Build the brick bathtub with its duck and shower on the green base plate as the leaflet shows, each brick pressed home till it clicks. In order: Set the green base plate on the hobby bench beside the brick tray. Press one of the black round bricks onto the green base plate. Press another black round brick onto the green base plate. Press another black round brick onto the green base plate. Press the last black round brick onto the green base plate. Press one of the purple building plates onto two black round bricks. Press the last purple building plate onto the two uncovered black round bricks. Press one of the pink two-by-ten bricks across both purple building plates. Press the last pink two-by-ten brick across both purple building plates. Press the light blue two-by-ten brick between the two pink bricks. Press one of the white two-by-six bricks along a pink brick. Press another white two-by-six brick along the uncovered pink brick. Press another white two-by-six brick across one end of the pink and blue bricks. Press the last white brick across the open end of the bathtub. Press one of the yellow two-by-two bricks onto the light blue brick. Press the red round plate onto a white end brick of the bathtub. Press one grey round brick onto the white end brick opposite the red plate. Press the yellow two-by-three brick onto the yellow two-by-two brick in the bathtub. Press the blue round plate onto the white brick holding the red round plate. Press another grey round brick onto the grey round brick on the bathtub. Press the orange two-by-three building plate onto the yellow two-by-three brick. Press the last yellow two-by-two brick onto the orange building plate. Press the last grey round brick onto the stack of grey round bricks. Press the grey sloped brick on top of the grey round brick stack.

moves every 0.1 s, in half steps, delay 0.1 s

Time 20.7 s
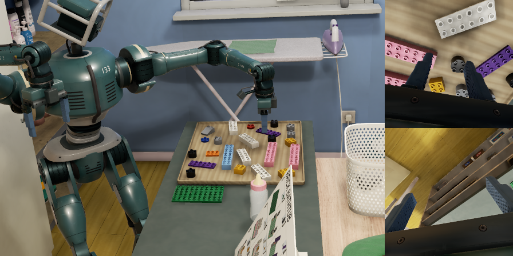C523 R389652630500600500561500579110e320605659 L553713743499600500510500600050e511656806

L515512520
L505506507
hold
hold
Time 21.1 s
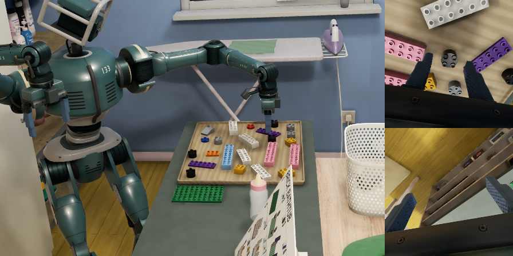C523 R389652630500600500561500579110e320605659 L555716747499600500510500599050e510656808

hold
hold
L500498498
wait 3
L512522502500492498500
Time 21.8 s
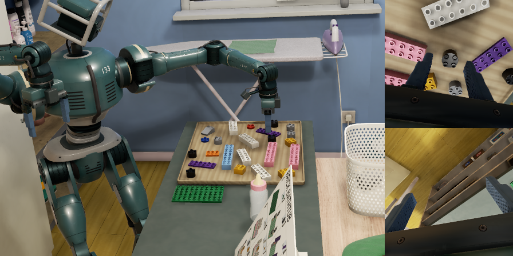C523 R389652630500600500561500579110e320605659 L555715747500600500510500599050e510656807

L525544507502486498500
L519554508502488498500
L508548503e505498493
L500530500e501496496
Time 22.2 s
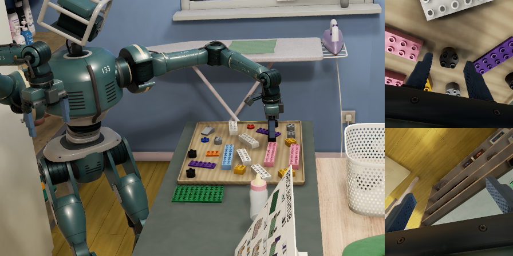C523 R389652630500600500561500579110e320605659 L559723748501600501503499600050e511657806

hold
hold
L500500500500500500469
hold
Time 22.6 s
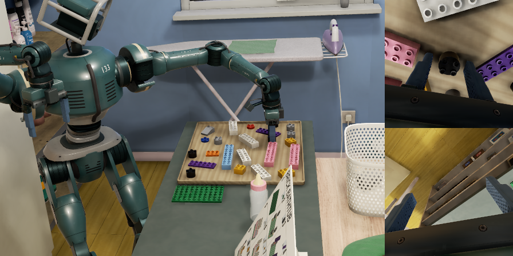C523 R389652630500600500561500579110e320605658 L559727748501600501503499600050e511656805

hold
hold
hold
hold
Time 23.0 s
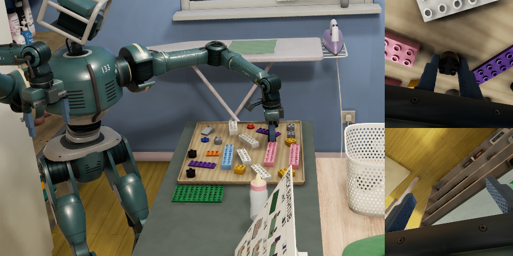C523 R389652630500600500561500579110e320605658 L559727748501600501503499600030e511656805

hold
hold
L497480496
L492460487
L479458466500502500500
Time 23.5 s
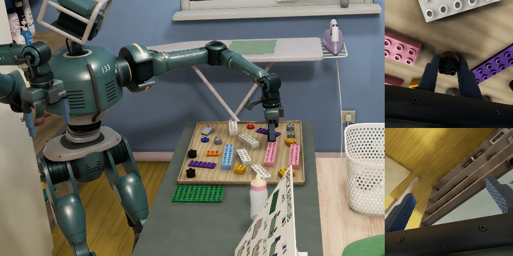C523 R389652630500600500561500579110e320605658 L558724747501600500503500600029e511656805

L464470442
L449484416500504502500
L438492399500504502500
Re500502500 L431498394500504500500e520490437
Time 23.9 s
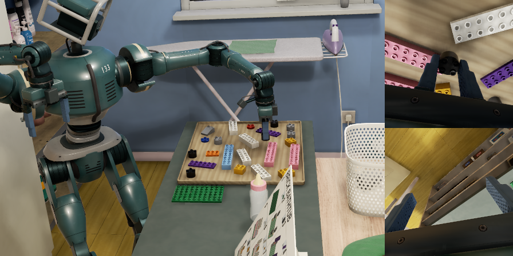C523 R389652630500600500561500579110e320605658 L550718733501600501505499600030e513655801

L431498394500504500500
L433496392498504500500
L433500392
L433500392498504500500
